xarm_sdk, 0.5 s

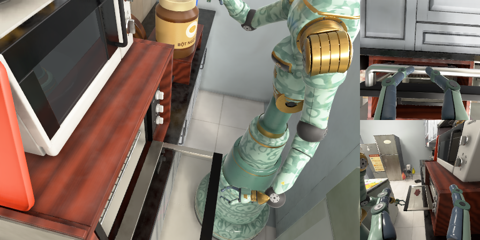R 353 -75 502, 2 100 -7, 100 -2 1, 83, tips 0 -50 96, 0 49 97. L 163 331 16, 93 0 -38, 0 100 0, 15, tips 0 13 96, 0 -13 97. Camera 277 748 834, 10 -66 -75, -97 -22 6
right.set_servo_cartesian([352.7, -75.3, 502.1, 171.2, -85.9, 97.9])
right.set_gripper_position(850)
right.move_thumb(0.0, -49.5, 96.4)
right.move_index(0.0, 49.0, 96.9)
left.set_servo_cartesian([162.7, 331.2, 16.0, 179.8, 68.0, 179.6])
left.set_gripper_position(158)
left.move_thumb(0.0, 13.3, 96.4)
left.move_index(0.0, -13.0, 96.9)

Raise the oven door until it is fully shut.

right.set_servo_cartesian([353.3, -74.3, 502.0, 170.7, -85.9, 98.3])
left.set_servo_cartesian([214.4, 331.9, 16.3, 180.4, 68.6, 180.1])
left.set_gripper_position(159)
left.move_thumb(0.0, 12.9, 96.4)
left.move_index(0.0, -12.3, 96.3)
